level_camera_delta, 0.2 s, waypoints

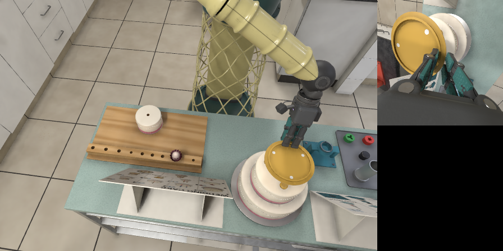R 335 699 387, -7 94 -34, 20 35 92, 19. Camera 991, 0 84 54, 100 1 0

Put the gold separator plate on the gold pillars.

R500500500500500500512
